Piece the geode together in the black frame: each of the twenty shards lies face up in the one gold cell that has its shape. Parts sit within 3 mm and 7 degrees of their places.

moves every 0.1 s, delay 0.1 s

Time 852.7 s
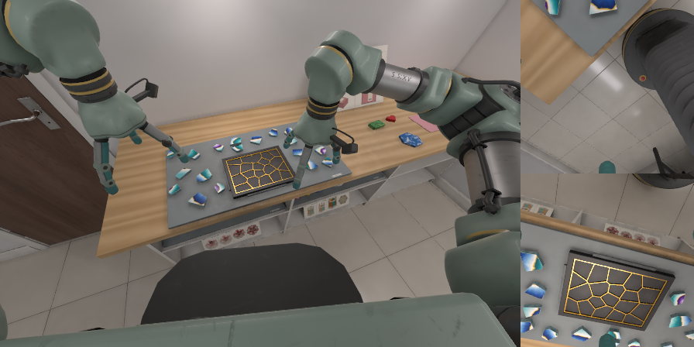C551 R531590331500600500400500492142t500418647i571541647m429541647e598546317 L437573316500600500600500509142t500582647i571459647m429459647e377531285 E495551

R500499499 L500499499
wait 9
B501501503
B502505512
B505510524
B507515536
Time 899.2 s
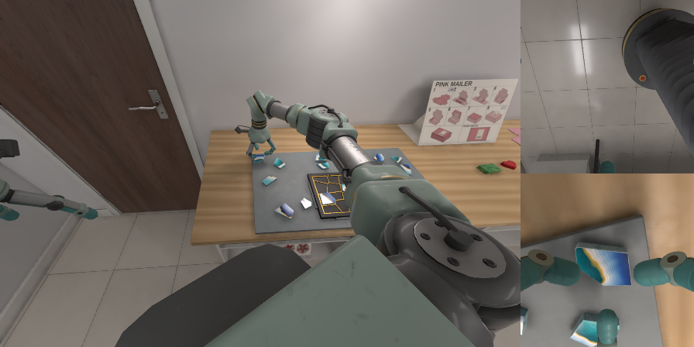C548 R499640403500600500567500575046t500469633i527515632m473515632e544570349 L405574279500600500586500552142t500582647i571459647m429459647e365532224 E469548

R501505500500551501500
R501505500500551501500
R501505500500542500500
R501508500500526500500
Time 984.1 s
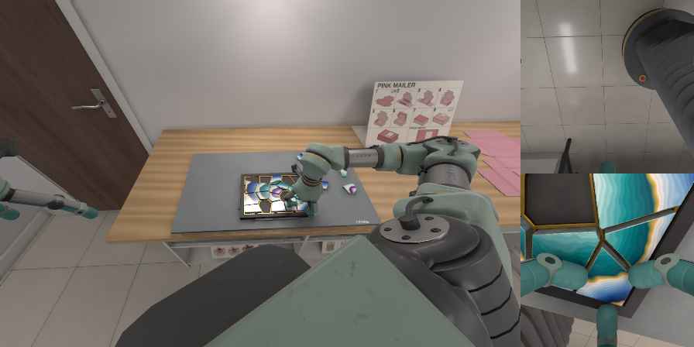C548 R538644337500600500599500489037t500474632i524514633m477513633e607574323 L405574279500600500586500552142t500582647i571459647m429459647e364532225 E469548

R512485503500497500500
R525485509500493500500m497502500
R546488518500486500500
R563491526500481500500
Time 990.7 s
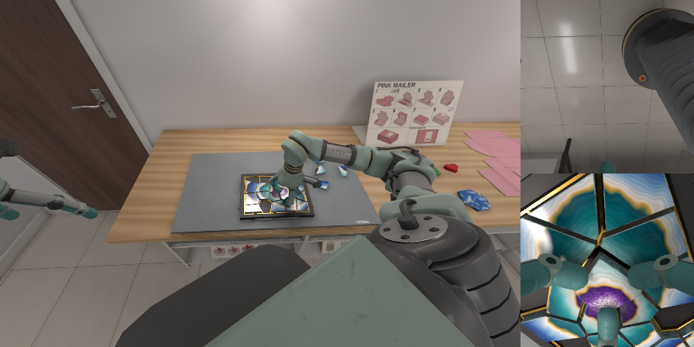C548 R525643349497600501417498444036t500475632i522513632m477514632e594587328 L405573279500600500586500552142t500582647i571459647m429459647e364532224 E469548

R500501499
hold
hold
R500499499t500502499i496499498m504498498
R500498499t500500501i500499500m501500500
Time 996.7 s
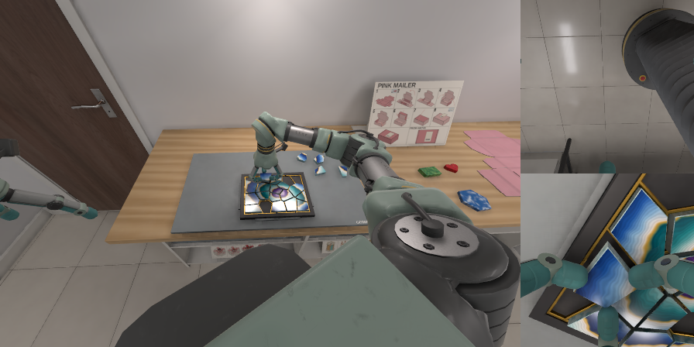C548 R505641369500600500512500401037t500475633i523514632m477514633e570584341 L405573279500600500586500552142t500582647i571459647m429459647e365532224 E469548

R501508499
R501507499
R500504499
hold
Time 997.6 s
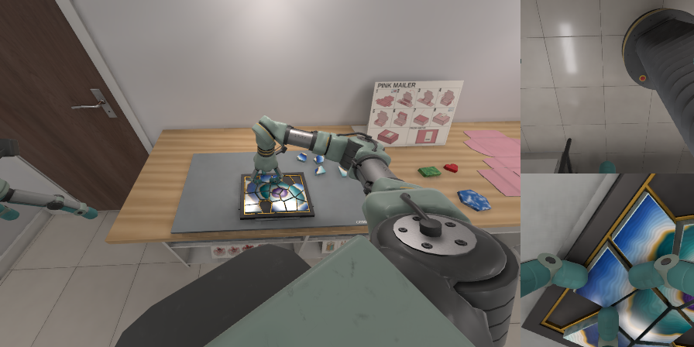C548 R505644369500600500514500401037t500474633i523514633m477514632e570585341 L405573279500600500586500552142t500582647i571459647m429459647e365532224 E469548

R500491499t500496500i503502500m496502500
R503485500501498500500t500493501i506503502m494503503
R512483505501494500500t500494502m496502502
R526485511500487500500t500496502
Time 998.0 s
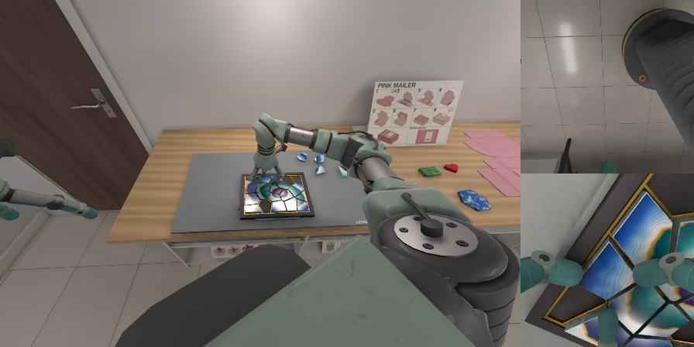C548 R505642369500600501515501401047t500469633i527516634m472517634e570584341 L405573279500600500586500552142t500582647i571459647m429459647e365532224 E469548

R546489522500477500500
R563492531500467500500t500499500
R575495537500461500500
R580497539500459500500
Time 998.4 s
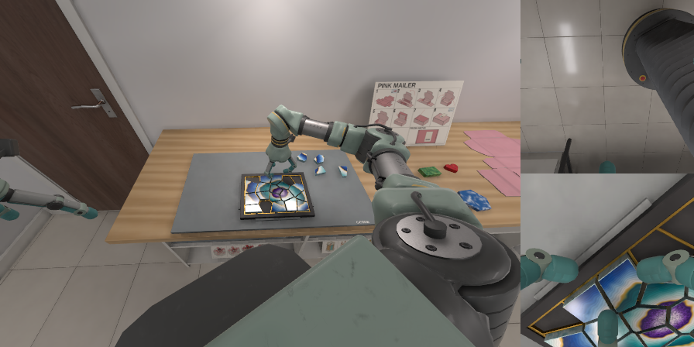C548 R520639377500600501541501409051t500466635i529517634m471517635e579578340 L405573279500600500586500552142t500582647i571459647m429459647e365532224 E469548

R581498540500458500500
R580497540500458500500
R580498539500458500500
R578498538500459500500
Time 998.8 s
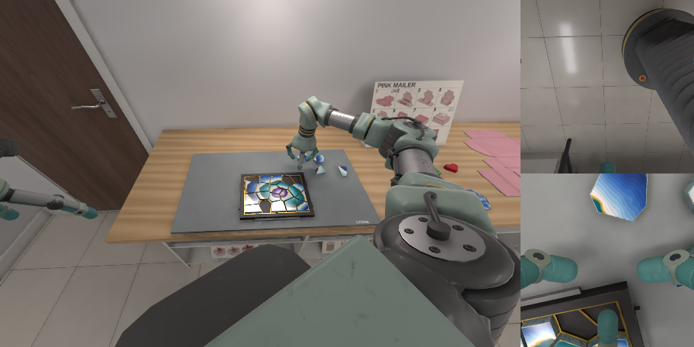C548 R545639390500600500577500437051t500466635i529517634m471517635e590571336 L405573279500600500586500552142t500582647i571459647m429459647e364532224 E469548

R567501532501464500500
R552503524501472499500
R531503514501483499500
hold
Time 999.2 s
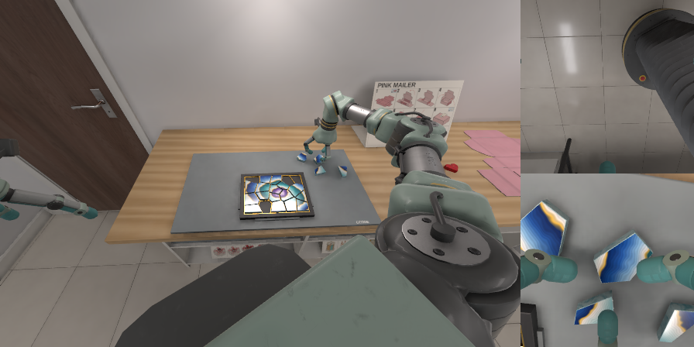C548 R566639400500600500595500470051t500466635i529517634m471517635e592568335 L405573279500600500586500552142t500582647i571459647m429459647e364532224 E469548

hold
hold
hold
hold
R501510500500497500500
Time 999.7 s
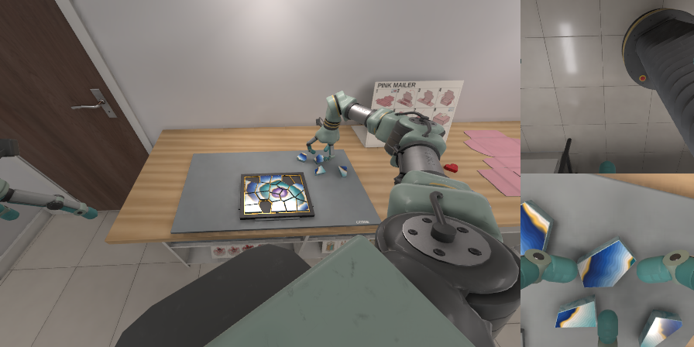C548 R569640402500600500597500474051t500466635i529517634m471517635e592568336 L405573279500600500586500552142t500582647i571459647m429459647e364532224 E469548

R501520500500494500500
R501523500
R500518500
hold
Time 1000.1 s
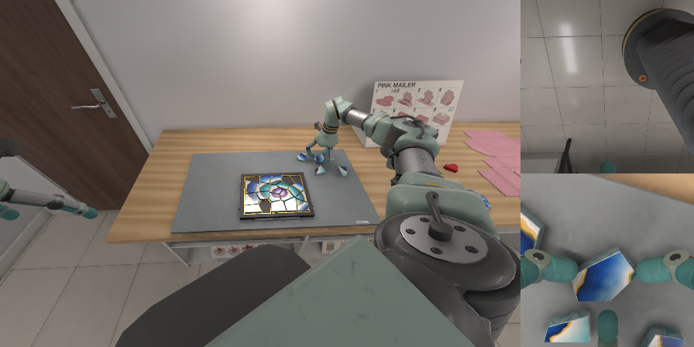C548 R569646402500600500598500479051t500466635i529517634m471517635e590570336 L405573279500600500586500552142t500582647i571459647m429459647e364532224 E469548

hold
hold
hold
hold
Rt500505498i496498498m503498498
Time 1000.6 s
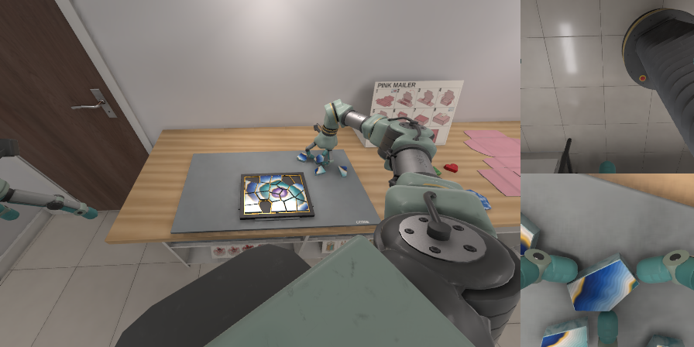C548 R569648402500600500598500479051t500466635i529517634m471517635e589572336 L405573279500600500586500552142t500582647i571459647m429459647e364532224 E469548

Rt500506498i496497498m504497498
Ri496498498
Ri496498499m504498499
Rt500499500i496498498m504497498
Rt500503499i492495496m508495496
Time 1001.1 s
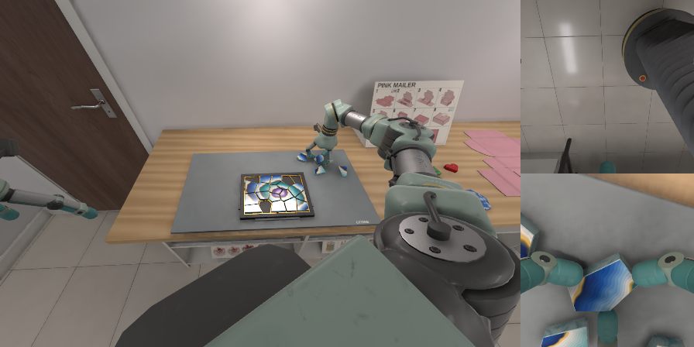C548 R569648402500600500598500479043t500470633i525515633m474515633e589572336 L405573279500600500586500552142t500582647i571459647m429459647e364532224 E469548

Rt500506497i489494494m511493493
R499493498t500506498i492496496m509495495
R498487497500501500500m509495496
R494479493500508500500t500507497i491497496
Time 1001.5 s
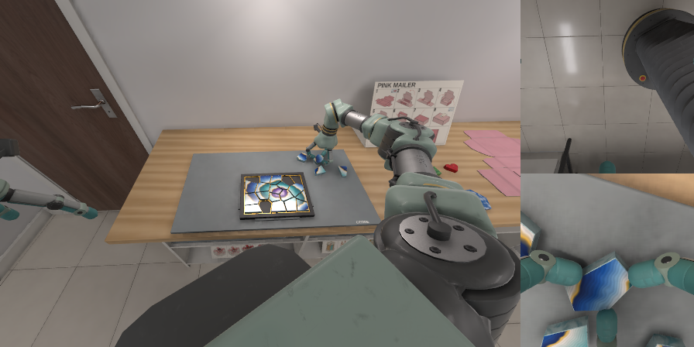C548 R569647402500600500598500479041t500470633i524513632m475514632e589572336 L405573279500600500586500552142t500582647i571459647m429459647e364532224 E469548

R487475487500518500500i491496496
R477476478500532500500m510494495
R468480471500544500500
R462487465500553500500
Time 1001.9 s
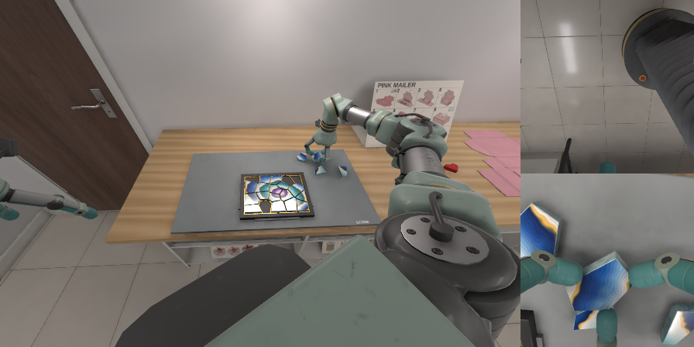C548 R564640398500600500591500458041t500470633i524513632m475514632e593569335 L405573279500600500586500552142t500582647i571459647m429459647e364532224 E469548

R458493463500559500500
R457497461500561500500
R456498461500562501500i492496497m509494496
R456498461500562501500e495516499
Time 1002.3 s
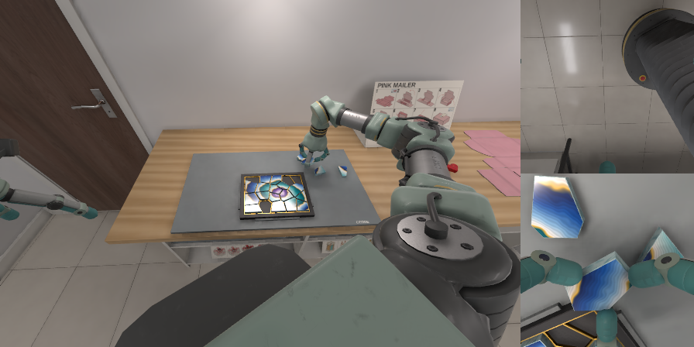C548 R551638387500600500547500412041t500470633i524513632m475514632e596569333 L405573279500600500586500552142t500582647i571459647m429459647e364532224 E469548

R457499461500562501500e490521501
R458499462500561500500t500506497i493496496e487522502
R460500464500557500500i494497496m508495496e486520503
R466503470500548500500
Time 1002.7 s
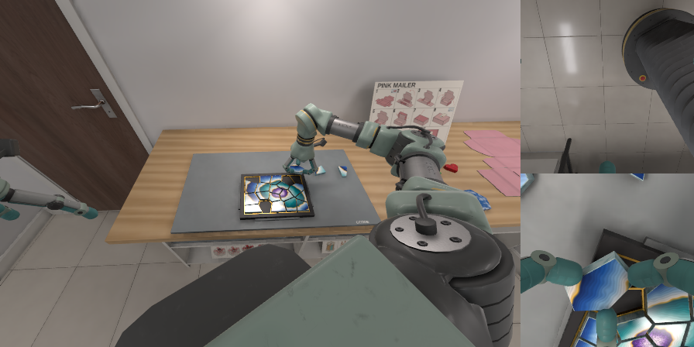C548 R537638375500600501481501402041t500470633i524512632m475514633e594575332 L405574279500600500586500552142t500582647i571459647m429459647e364532224 E469548

R474507476500538500500
R484506485499524501500
R492504491
hold
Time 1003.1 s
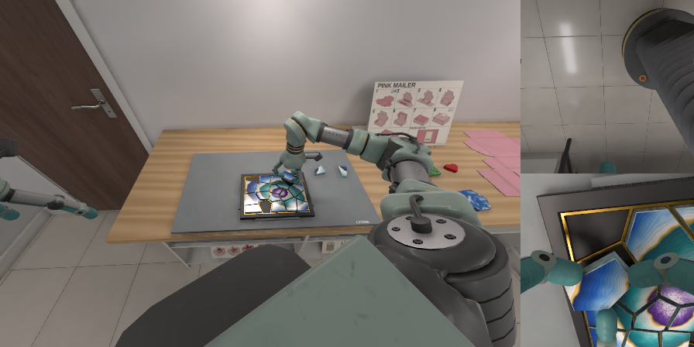C548 R529640368500600500444500417041t500470633i524513632m475514633e591580333 L405574279500600500586500552142t500582647i571459647m429459647e365532224 E469548

R500499498500501500500
hold
hold
R500501498501502500500
R500503497501504500500i494497497m507494496
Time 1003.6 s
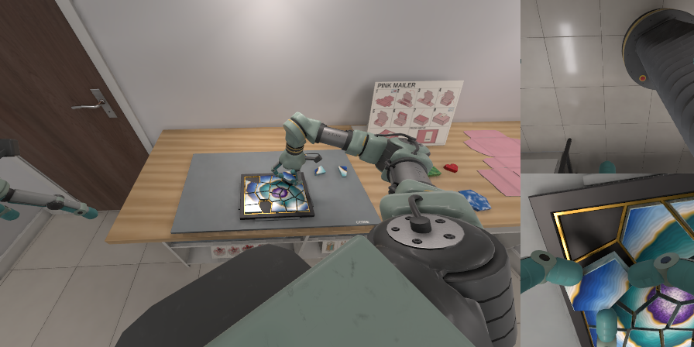C548 R529641367500600500442500418041t500470633i524513632m475514633e591581333 L405573279500600500586500552142t500582647i571459647m429459647e364532224 E469548

R500506496501504500500
R500508497
R500508498
R500506499
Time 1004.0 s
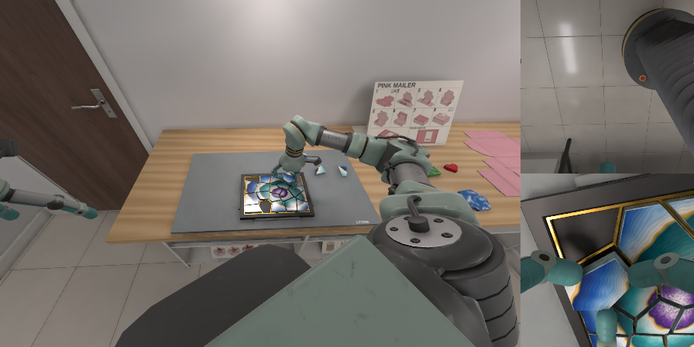C548 R529643367500600501439501421041t500470633i524513632m475514633e591582332 L405573279500600500586500552142t500582647i571459647m429459647e364532224 E469548

R500503499
hold
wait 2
Rt500503498i497499499m504497498
R500498499t500501500i499500500m501500500
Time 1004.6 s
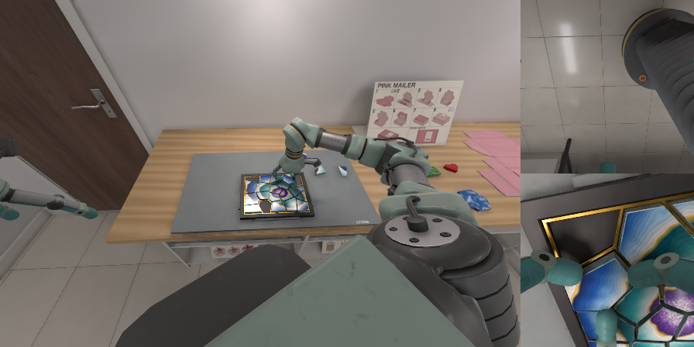C548 R529645367500600501439501421041t500470633i524513632m475514633e591583332 L405574279500600500586500552142t500582647i571459647m429459647e364532224 E469548

Rt500498500i501501500m499501500
R500496499t500497500i503502500m497502500
R500491499t500495501i504502500m496502502
R502485499500501500500t500497501i505503502
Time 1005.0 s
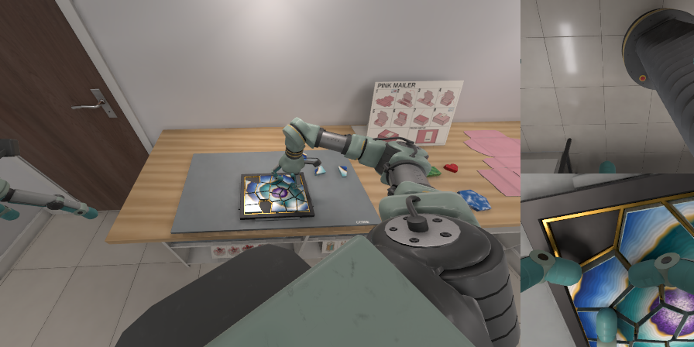C548 R529644367500600501439501421043t500469633i524513632m474515633e591583332 L405574279500600500586500552142t500582647i571459647m429459647e364532224 E469548

R511484503500505500500i504503503m498501502
R524485509500510500500m499501501
R544489519500518500500t500501500i501501501
R561492527500524500500
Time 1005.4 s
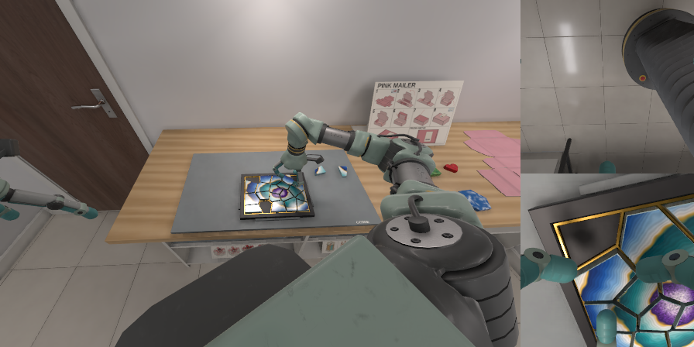C548 R532640368500600501436501423052t500466634i529517635m471516635e593580332 L405574279500600500586500552142t500582647i571459647m429459647e365532224 E469548

R573495532500528500500t500500501
R575497533500529500500
R565500528500526500500
R550503521500520500500
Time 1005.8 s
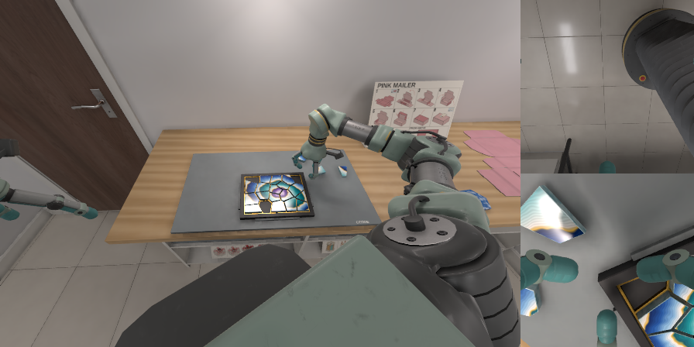C548 R552639378500600500417500445052t500466635i530517635m471517635e601575327 L405573279500600500586500552142t500582647i571459647m429459647e364532224 E469548

R530503512500512500500
hold
hold
hold
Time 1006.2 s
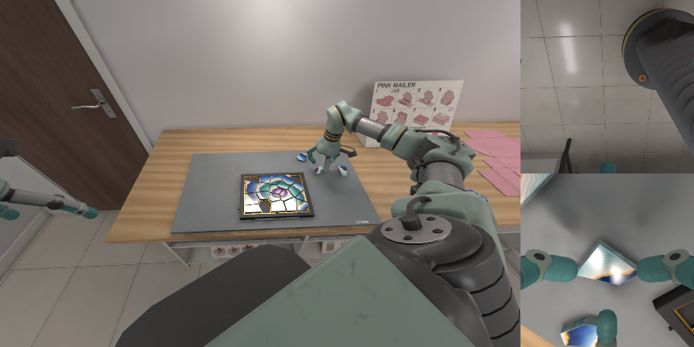C548 R565640383500600500408499460052t500466635i530517635m471517635e604573325 L405573279500600500586500552142t500582647i571459647m429459647e364532224 E469548

hold
R500504498501501500500t500501499i499500500m501500500
R499510498500502500500t500504498i495497498m505497498
R499515498t500502499i499499500m501500500
